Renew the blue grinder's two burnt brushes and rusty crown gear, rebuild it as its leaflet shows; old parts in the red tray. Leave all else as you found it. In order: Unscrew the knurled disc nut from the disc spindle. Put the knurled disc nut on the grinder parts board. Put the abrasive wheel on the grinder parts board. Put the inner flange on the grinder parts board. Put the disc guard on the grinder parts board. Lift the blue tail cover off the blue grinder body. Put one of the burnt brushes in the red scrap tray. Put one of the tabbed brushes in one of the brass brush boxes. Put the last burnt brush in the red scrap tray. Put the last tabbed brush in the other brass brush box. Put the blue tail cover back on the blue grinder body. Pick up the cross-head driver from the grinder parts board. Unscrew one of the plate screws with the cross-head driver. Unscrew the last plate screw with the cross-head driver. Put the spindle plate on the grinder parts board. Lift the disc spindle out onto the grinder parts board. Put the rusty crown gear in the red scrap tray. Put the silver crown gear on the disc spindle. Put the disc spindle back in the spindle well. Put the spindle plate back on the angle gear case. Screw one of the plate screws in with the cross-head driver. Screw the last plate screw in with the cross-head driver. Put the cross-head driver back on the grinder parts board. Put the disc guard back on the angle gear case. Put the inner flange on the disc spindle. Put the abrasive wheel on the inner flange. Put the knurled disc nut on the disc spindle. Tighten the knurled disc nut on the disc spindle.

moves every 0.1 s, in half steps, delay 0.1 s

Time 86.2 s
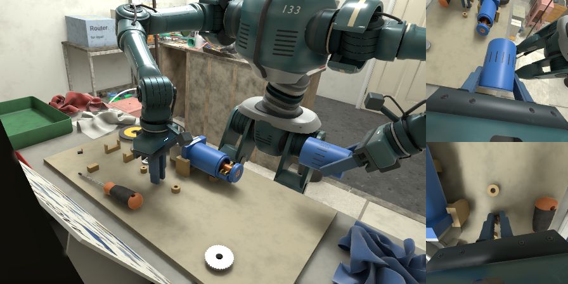C528 R471602392499600501458500409013e445524459 L563575378446572544562499578061e655518394

R500500500
hold
hold
hold
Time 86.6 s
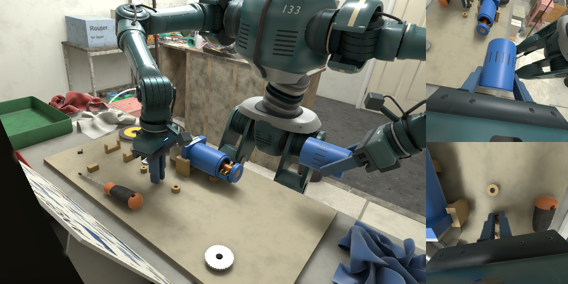C528 R471602392499600501457500410002e445524459 L563575378446572544562499578061e655518394

hold
hold
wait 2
R502496500
R504494499500502500500
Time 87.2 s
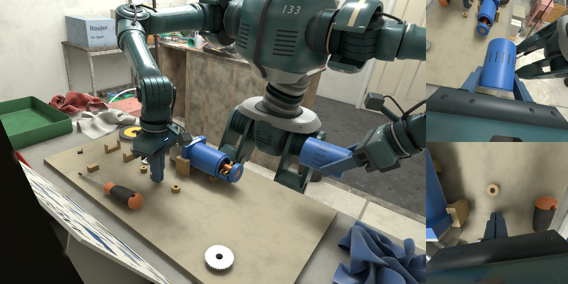C528 R471602392499600501457500410001e445524459 L563575378446572544562499578061e655518394

R512496496498512500500
R515500494500524500500
R513504494500518500500
R510506497
